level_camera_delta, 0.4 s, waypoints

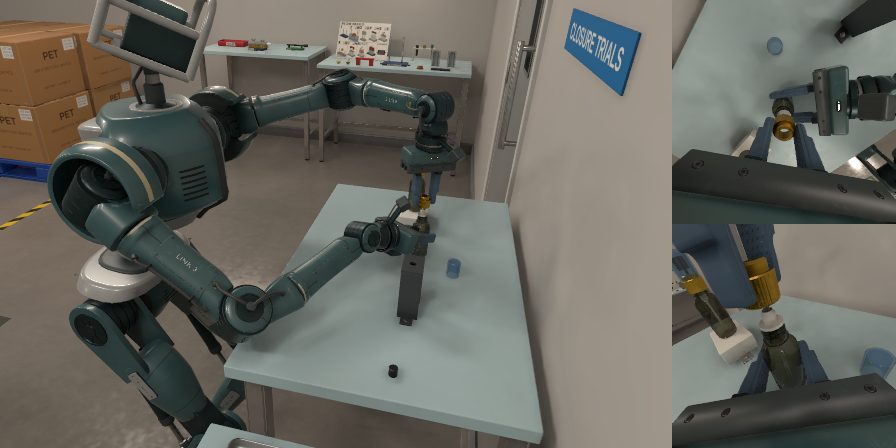R 216 552 988, 73 30 61, 64 1 -77, 39. L 208 458 983, 0 100 1, -97 0 -26, 29. Base. Camera 1456, 1 47 88, 100 -2 0

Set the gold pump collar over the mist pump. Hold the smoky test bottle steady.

R500500500500501500492 L500510500500500500493 B500500500
